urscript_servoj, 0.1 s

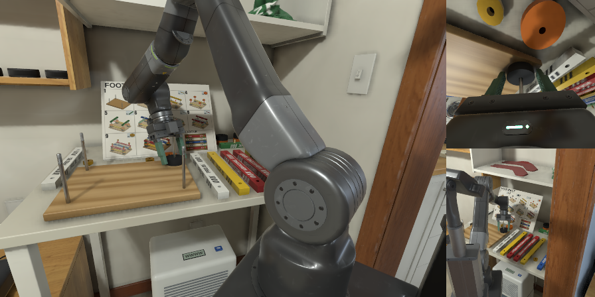R joints 8 46 75 -1 82 -2, 516 -130 36, -39 3 -92, -9 -100 0, 65. Torso joints 431. Base. Camera 12 324 286, 54 -79 -30, -82 -58 4
servoj([0.1311, 0.7955, 1.3137, -0.0178, 1.4381, -0.0387])
rq_move(104)
set_torso([0.431])
set_base([0.000, 0.000, 0.0000])

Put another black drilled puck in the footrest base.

servoj([0.1322, 0.7815, 1.3087, -0.0186, 1.4568, -0.0398])
rq_move(88)
